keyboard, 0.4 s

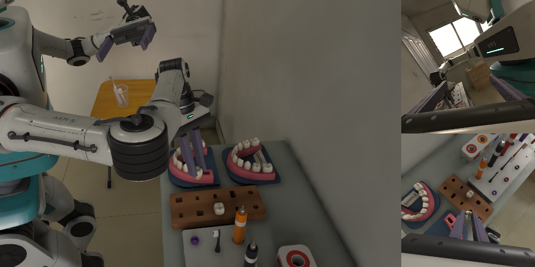R 1 575 613, 22 95 -24, -73 0 -68, 21. L -218 361 869, -6 7 -100, -95 31 8, 128. Base. Camera 690, 1 60 80, 100 -2 0

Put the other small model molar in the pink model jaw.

R> a7 f2 w49 q25 x21
